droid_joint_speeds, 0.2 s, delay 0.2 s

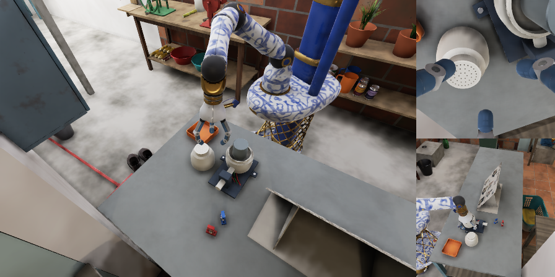R joints 18 49 70 80 -47 71 -9, 577 217 154, 14 12 -98, 48 86 18, 69, tips 0 -42 147, 37 21 146, -37 21 147. Torso joints 469. Camera 809 649 716, -29 -58 -76, -86 50 -5

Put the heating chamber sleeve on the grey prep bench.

[0.14, -0.48, 0.08, 0.58, 0.11, -0.61, 0.90, 0.52, 0.000, 0.000, 0.000, 0.000, 0.000, 0.000, 0.000, 0.000, 0.000, 0.000]
